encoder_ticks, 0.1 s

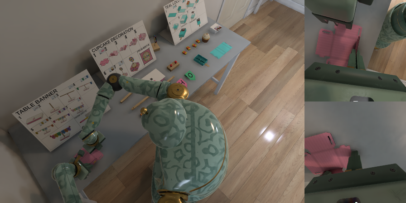R joints 105 15 -109 91 -113 86 -96, 512 -44 12, -1 -1 -100, -57 -82 1, 0. L joints 86 26 -80 80 127 -98 -43, 532 63 28, -23 -35 -91, -83 56 -1, 1. Torso joints 215. Base. Camera 179 264 1096, 4 -51 -86, -100 -9 0
3246,2224,810,3079,761,3022,959,0,3025,2339,1143,2962,3495,935,1559,1,215,0,0,2048

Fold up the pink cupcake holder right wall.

3250,2224,815,3080,763,3020,958,0,3024,2338,1142,2963,3493,937,1559,0,214,0,0,2048
